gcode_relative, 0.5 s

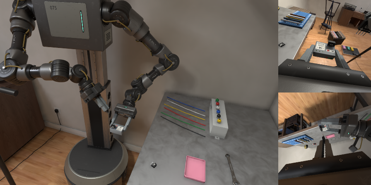R 342 244 219, 21 67 -71, -96 30 0, 6. L 346 307 114, 89 -19 -41, -21 -98 0, 65. Camera 1018 501 727, -85 -12 -51, -16 99 3

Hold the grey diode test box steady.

T1 G91 G1 X2.3 Y11.5 Z-45.8 A0.4 B-0.3 C0.1 S0.0
T2 G91 G1 X4.3 Y-23.4 Z5.0 A0.0 B0.1 C-3.2 S55.0
